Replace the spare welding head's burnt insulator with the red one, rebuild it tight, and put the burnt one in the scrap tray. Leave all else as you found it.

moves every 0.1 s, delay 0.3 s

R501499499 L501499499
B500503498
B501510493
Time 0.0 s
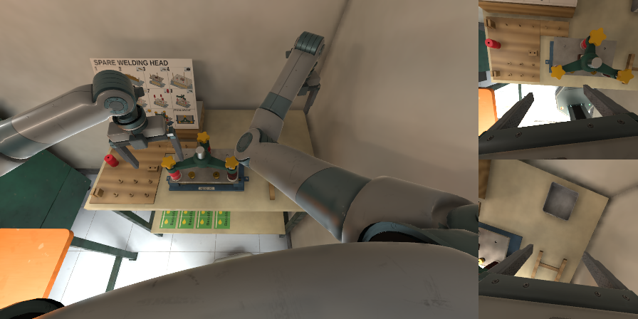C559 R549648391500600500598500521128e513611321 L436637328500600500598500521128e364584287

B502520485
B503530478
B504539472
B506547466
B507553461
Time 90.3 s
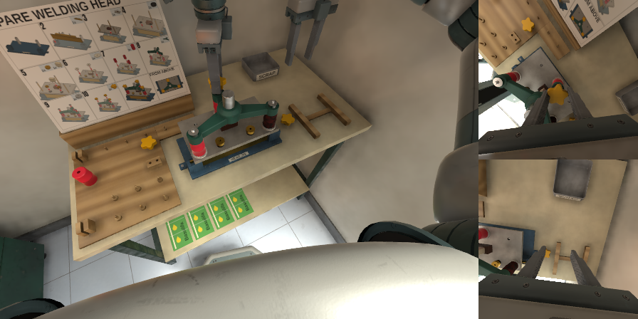C559 R545594397500600500589500545063e608539340 L484593365499600500502500600047e419503315

L499489498
R498498498 L498480498
R492496492 L493473495501502500500
R484493484 L485476491500503500500
R472488473 L472491486500506500500e475495490
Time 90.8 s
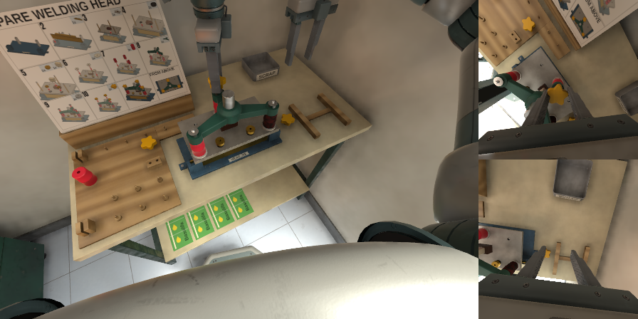C559 R545594397500600500589500545063e608539340 L484592365500600500501500600047e418503315

R461484464500500500497e487490505 L460509481500508500500e464501489
R453482458e482486507 L451523477500510500500
R450481455 L448529474500511500500
R450481454 L447531473499511500500
R451480454 L447532473499511500500
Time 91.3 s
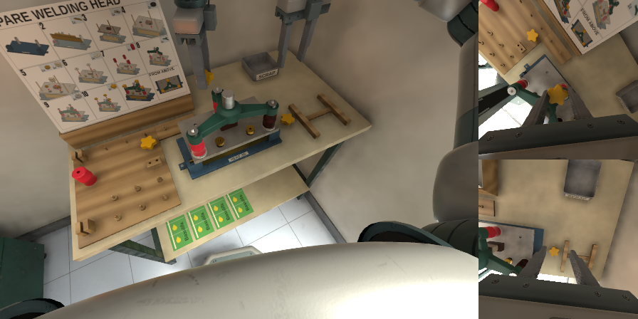C559 R538591390500600501590500545060e606537340 L476587362500600500507500600047e410499311

R451480454499500500500 L447532474499511500500e452518482
R451481454499500500497 L446532473500511500500
R450481454 L446532473500511500500
R451481454 L446532473500511500500
R453485457e460483508 L446532473500511500500e456522474
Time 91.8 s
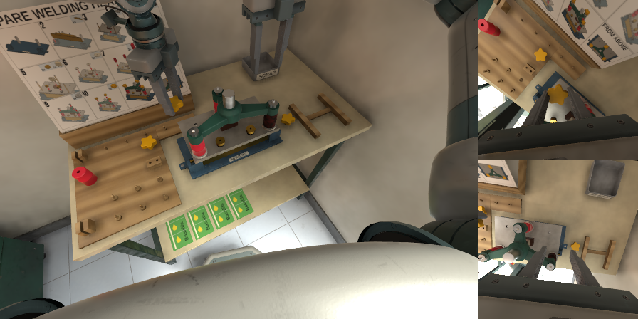C559 R515582369500600500590500545059e597530344 L452601350500600500525500597047e389505303

R458489461 L446532474500511501500
R470498471 L447531474500511501500
R482506480 L448532474500511501500e457536468
R492510490 L452535475500511500500e460540468
R497510496 L458538478500509500500e467539472
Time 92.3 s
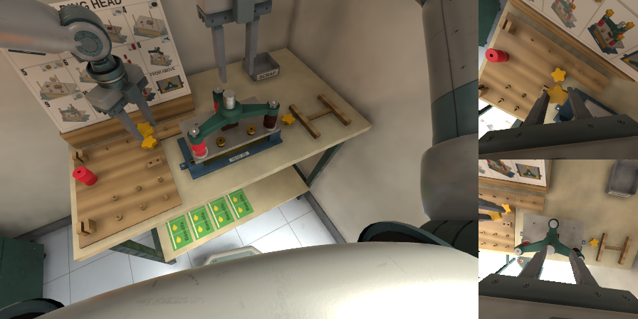C559 R496577352500600500590500544057e581523347 L429616339501600500540500591047e369513292

R499507498 L470537484500507501500e478534482
L483533490e486535492
L493525496e493528499
L498517498e498516502
L500509499500500500500
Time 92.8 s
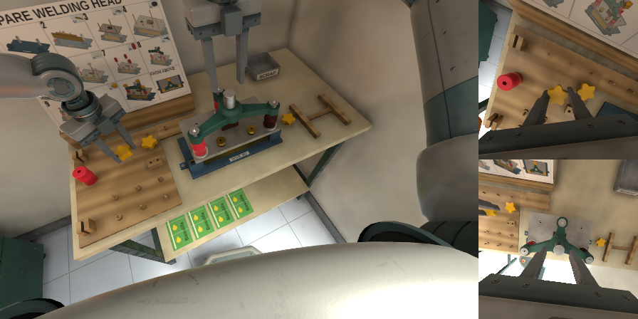C559 R492580348500600500590500544057e577524349 L411631330501600500553500585047e354527279

L501503499500500500516
hold
hold
hold
hold
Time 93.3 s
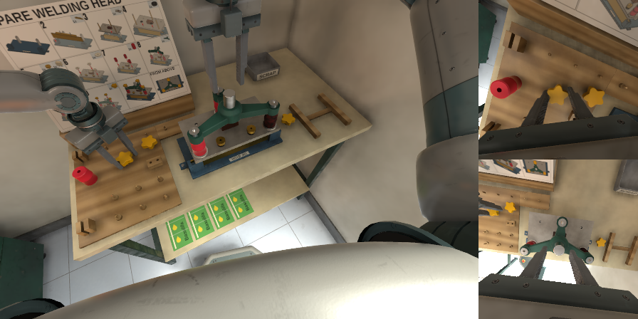C559 R492580348500600500590500544057e576524349 L410637330500600500553500585049e352534278

hold
hold
R502499499
R503499499 L503499500
hold
hold
R502500499
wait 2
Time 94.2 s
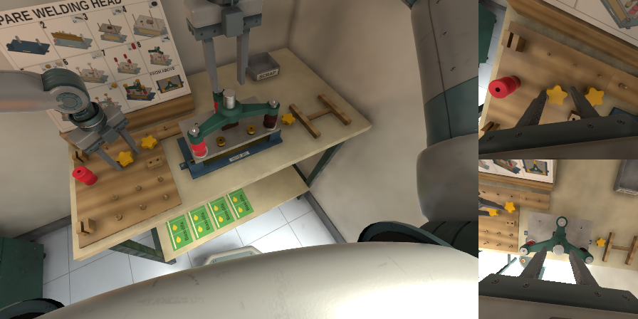C559 R493580348500600500590500545057e577524348 L410637330500600500553500585063e352534279

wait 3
R501507499
R502516499
R502526498
R502529499
R501526498
R501519499
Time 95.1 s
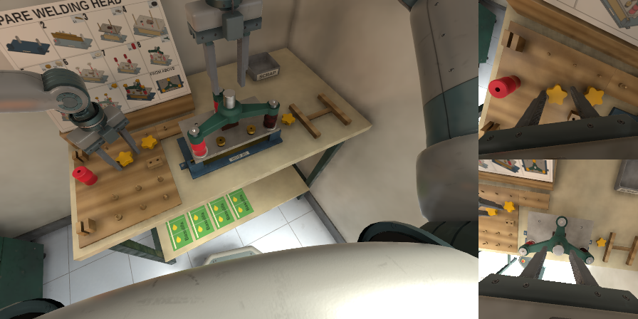C559 R493582348500600500590500545057e577526349 L410637330500600500553500585063e352534279

R501510498
R501504499
hold
hold
R501499499500500500460
